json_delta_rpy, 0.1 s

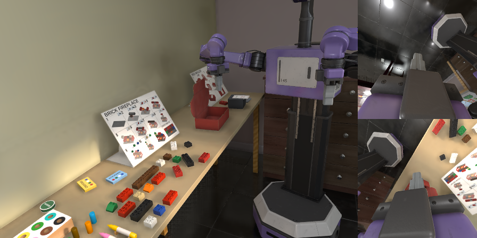R 450 -240 311, 0 0 -100, 87 -50 0, 0. L 450 241 313, 0 0 -100, -86 -51 0, 0. Base. Camera 1408 495 624, -63 -69 -36, -71 70 -10

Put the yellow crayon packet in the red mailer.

{"base": {"forward": 5.6, "left": 0.0, "turn_left": 0.0}}
